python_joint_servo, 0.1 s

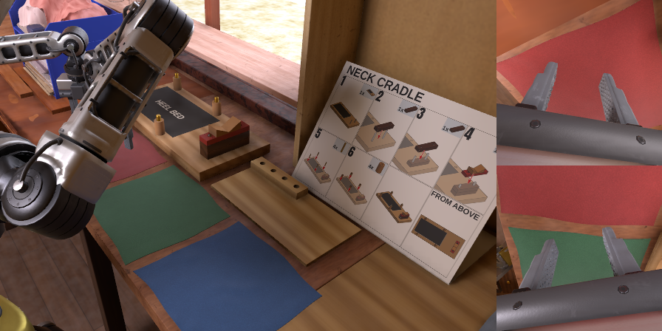R joints 127 5 -124 99 -53 60 -12, 386 10 970, 0 0 -100, 100 -9 0, 54. L joints 89 43 -84 94 -90 95 82, 476 198 957, 0 0 -100, 52 -86 0, 51. Torso joints 389. Base. Camera -228 -685 1517, 72 41 -56, 50 -87 1
right.servo_j([2.208, 0.080, -2.163, 1.727, -0.921, 1.053, -0.211])
right.gripper.move(0.054)
left.servo_j([1.553, 0.750, -1.471, 1.648, -1.576, 1.657, 1.438])
left.gripper.move(0.051)
torso.move(0.389)
base.move(0.000, 0.000, 0.000)

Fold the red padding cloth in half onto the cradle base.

right.servo_j([2.184, 0.035, -2.182, 1.684, -0.913, 1.032, -0.131])
left.servo_j([1.539, 0.756, -1.473, 1.660, -1.586, 1.646, 1.601])
